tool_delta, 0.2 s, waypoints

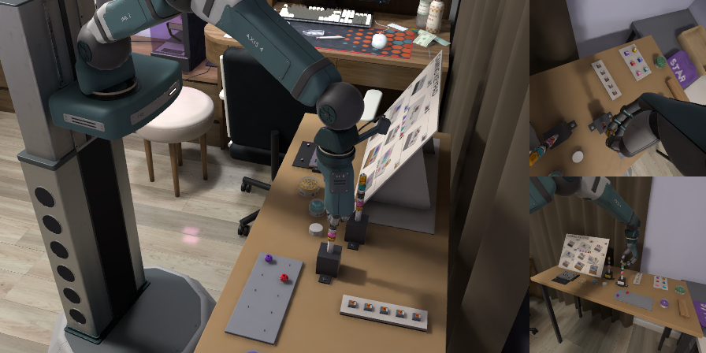R 139 660 824, -2 80 60, 3 60 -80, 6, tips 14 34 124, 24 58 125, 6 52 124. Camera 828, 1 58 81, 100 -1 0

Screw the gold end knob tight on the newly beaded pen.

R498499500500529539494t502516495i498491497m499495497
